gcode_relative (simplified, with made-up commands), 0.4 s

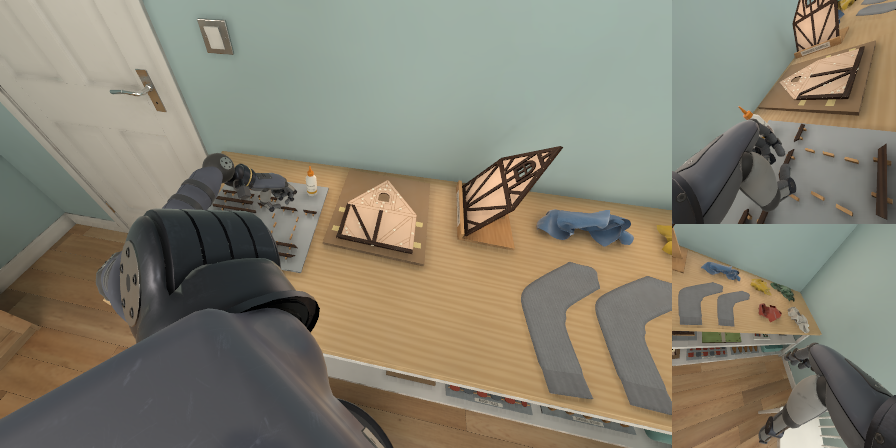R 324 -487 409, 0 0 -100, 100 0 0, 96, tips 15 -12 123, 21 106 124, 4 106 125, -13 107 122, -28 104 102. L 295 624 50, 13 -12 -98, -99 2 -13, 5, tips 18 -33 106, 18 -61 108, 7 -43 74, -10 -40 66, -22 -39 59. Base. Head 55 50. Camera 94 63 652, 37 52 -77, 82 -58 0

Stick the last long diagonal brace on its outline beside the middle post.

T2 G91 G1 X-75.5 Y74.4 Z-9.0 A-8.1 B1.0 C25.0 S5.2
